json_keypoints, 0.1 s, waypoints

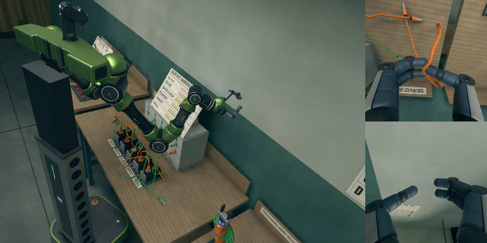R 446 -724 675, 76 -63 15, 19 43 88, 30, tips 0 -24 129, 12 22 130, -12 23 130. L 660 324 247, 0 0 -100, 35 94 0, 0, tips 0 5 126, 12 -6 129, -12 -6 129. Base. Camera -688 -1102 1359, 69 42 -59, 59 -80 11
{"right": {"points": [354.4, -648.2, 657.2, 440.9, -734.9, 652.9, 450.3, -713.3, 696.9], "thumb": [0.0, -24.2, 129.3], "index": [11.5, 22.2, 130.1], "middle": [-11.5, 23.4, 130.1]}, "left": {"points": [660.4, 324.7, 367.1, 663.9, 333.6, 247.1, 656.9, 314.9, 247.2], "thumb": [0.0, 4.6, 125.7], "index": [11.5, -5.9, 128.8], "middle": [-11.5, -5.7, 128.8]}, "base": [0.0, 0.0, 0.000]}

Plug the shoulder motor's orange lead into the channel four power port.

{"right": {"points": [354.9, -648.5, 657.3, 441.3, -735.4, 652.6, 450.9, -713.5, 697.3], "thumb": [0.0, -23.7, 129.4], "index": [11.5, 22.6, 130.0], "middle": [-11.5, 23.5, 130.0]}, "left": {"points": [649.2, 304.9, 367.6, 652.7, 313.7, 247.5, 645.6, 295.0, 247.6], "thumb": [0.0, -10.7, 113.8], "index": [11.5, 7.5, 119.8], "middle": [-11.5, 9.6, 119.3]}, "base": [9.1, 16.2, 0.000]}
